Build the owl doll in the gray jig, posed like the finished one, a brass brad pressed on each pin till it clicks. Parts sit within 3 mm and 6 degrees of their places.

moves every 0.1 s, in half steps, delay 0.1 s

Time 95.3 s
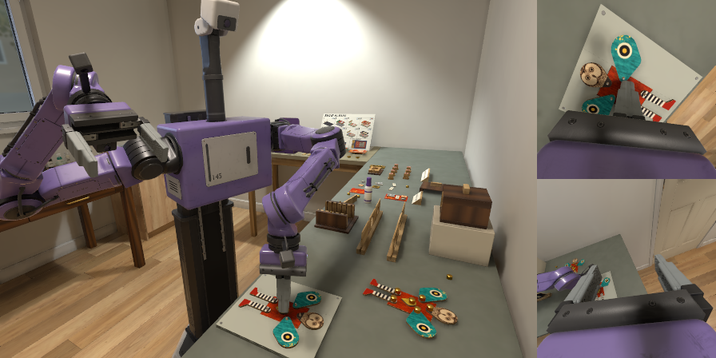C517 R448525356564548441432501427094e353554407 L504613378497598480401501516000e542541463

hold
L500492500
L500480500
L504460501
L512444503497498501500
L546436511492490502500
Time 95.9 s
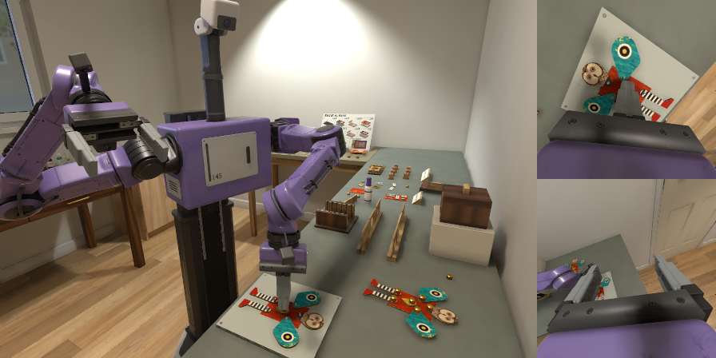C517 R448525356564548441432501427094e353554407 L504610378497598480401501516000e543539463

L581438519487480501535
L611450527484474502500
L625464532483470501500
L632476532483470501500
L634486533481470500500
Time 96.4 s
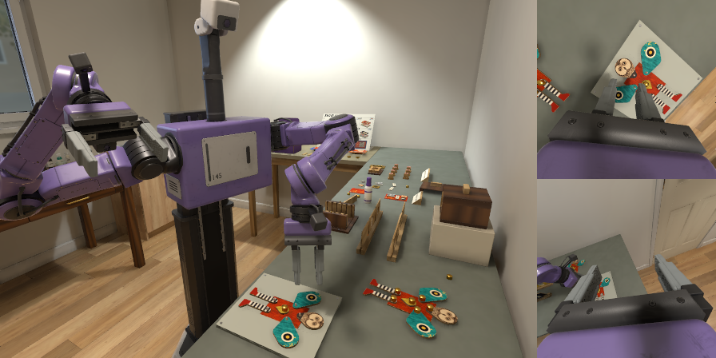C517 R448525356564548441432501427094e353554407 L520598382500596471400501503035e556533473

L634490533481470500500
L634494533481470497500
L634498533482468498500
L636500534482468495500
L636504534482468495500
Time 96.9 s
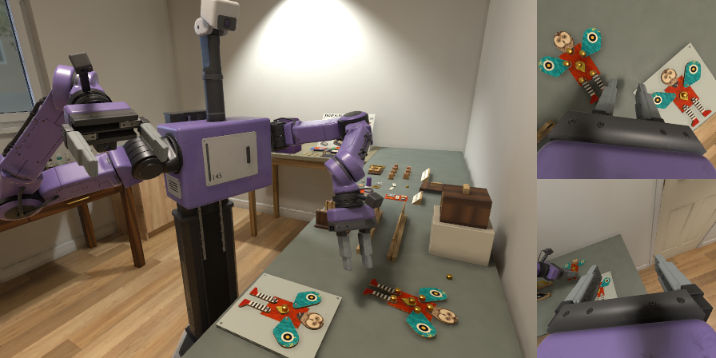C517 R448525356564548441432501427094e353554407 L548596389509591458402500481035e570532491

L636506534483470493500
L635508536483470493500
L635512536483468493500
L635514536482468491500
L635518536482468491500
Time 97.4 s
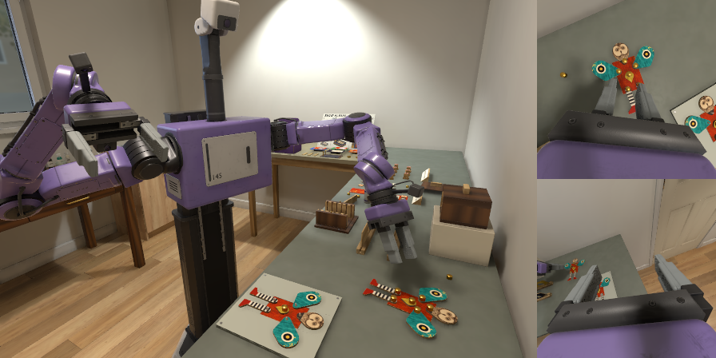C517 R448525356564548441432501427094e353554407 L577597397522584450409500459035e576535506

L635522536483470489500
L630528535485470490500e509530537
L613534531487474491500e507534526
L592538524488480492500
L558544517493486493500
